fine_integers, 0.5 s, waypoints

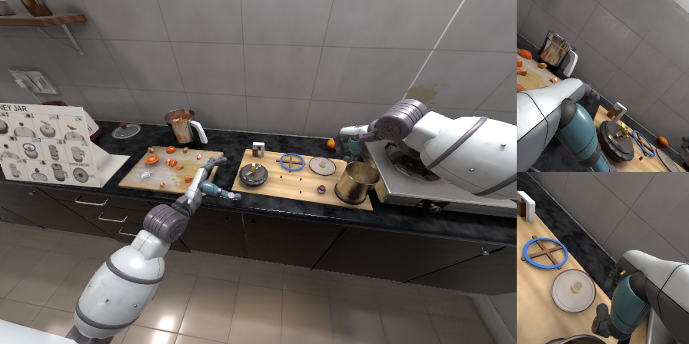R 781 -228 85, 0 -2 -100, 94 35 -1, 18, tips 24 31 133, 25 85 135, 9 54 93. L 607 185 71, 55 -78 -30, -83 -54 -13, 119, tips 21 26 145, 30 -143 146, 6 -143 147. Base. Head 10 47. Camera 213 14 547, 67 12 -73, 17 -99 0
78123,-22842,8467,17838,25764,-298,1832,2414,3112,13310,2540,8523,13548,885,5445,9285,60736,18547,7143,18963,-11453,14871,11900,2142,2647,14474,2970,-14267,14575,576,-14310,14672,0,0,0,1730,8181

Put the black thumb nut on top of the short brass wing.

80200,-29635,4336,20078,24194,-76,1837,2423,3045,13397,2543,8530,13544,886,5446,9297,60742,18549,7106,18970,-11448,14867,11900,2125,2718,14483,2966,-14264,14578,575,-14288,14658,-15,16,-2,1726,8173
